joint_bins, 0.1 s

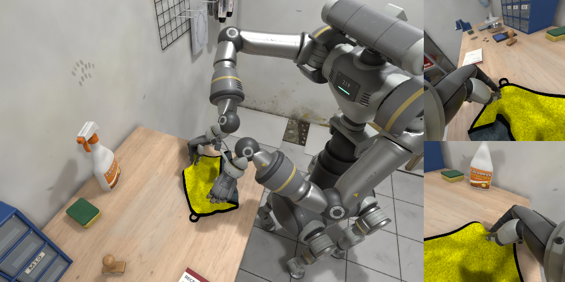R joints 111 31 -126 105 -137 67 -29, 643 -120 945, 31 29 -90, 67 -74 0, 0, tips 14 30 105, 14 44 106, 5 37 53, -8 36 47, -18 35 42. L joints 47 8 -40 99 -6 -97 92, 645 38 945, 31 -30 -90, -67 -74 2, 0, tips 12 -33 104, 15 -42 105, 5 -37 58, -8 -35 51, -18 -34 47. Torso joints 247. Camera 804 466 1653, -26 -66 -71, -92 38 -1

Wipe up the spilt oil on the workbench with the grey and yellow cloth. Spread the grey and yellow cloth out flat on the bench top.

128 128 128 128 128 128 128 0 128 128 128 128 128 128 128 128 128 128 128 128 128 128 128 128 128 128 128 128 128 128 0 128 128 128 128 128 128 128 128 128 128 128 128 128 128 128 128
